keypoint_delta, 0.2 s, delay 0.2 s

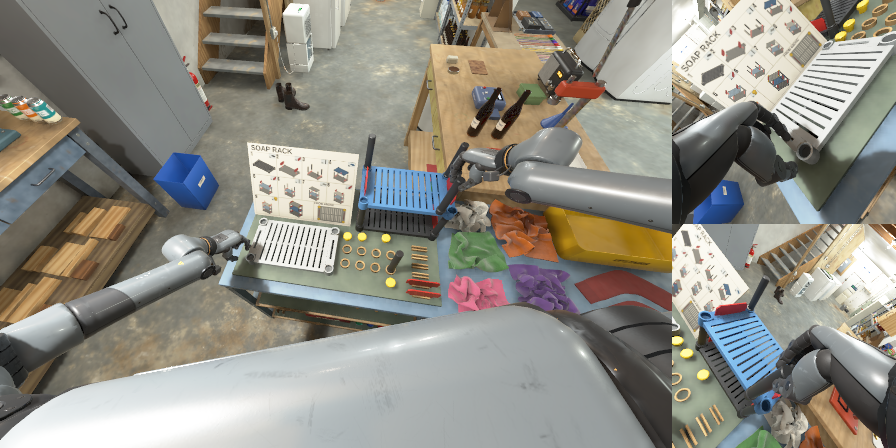R 341 483 425, -1 100 2, -26 -2 97, 15, tips 17 32 123, 25 63 125, 6 63 125, -13 42 57. L -340 749 335, 0 100 0, -48 0 -88, 19, tips 16 -22 123, 26 -71 125, 6 -44 75, -13 -40 66. Base. Head -10 59. Camera 855, 0 86 52, 100 0 0

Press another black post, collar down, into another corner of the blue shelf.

R550494515498499515507500486t504533485i499482494m500482492r500499501 L501500500497499496501499504t500500500i500499500m500500500r500500500 B500500500 E501500
